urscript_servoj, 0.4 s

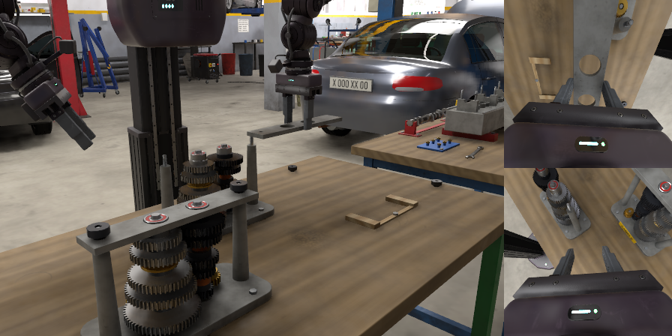R joints 73 92 -91 111 -52 22 -142, 406 -330 245, 18 54 -82, 95 -31 0, 53. L joints 93 47 -110 118 -73 -6 -100, 390 178 214, 0 1 -100, -98 -18 0, 54. Torso joints 856. Base. Camera 1292 -513 439, -82 50 -29, 53 85 -1
servoj([1.2676, 1.6119, -1.5817, 1.9299, -0.9027, 0.3876, -2.4704]) # right
rq_move(131) # right
servoj([1.6312, 0.8217, -1.9252, 2.0597, -1.2814, -0.1119, -1.7433]) # left
rq_move(131) # left
set_torso([0.856])
set_base([0.000, 0.000, 0.0000])

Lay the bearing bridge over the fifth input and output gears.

servoj([1.2649, 1.6122, -1.5845, 1.9303, -0.8978, 0.3860, -2.4718]) # right
servoj([1.6807, 0.4838, -1.9349, 1.9879, -1.2522, -0.0380, -1.4692]) # left
rq_move(154) # left
set_torso([0.858])
set_base([0.000, 0.000, 0.0001])
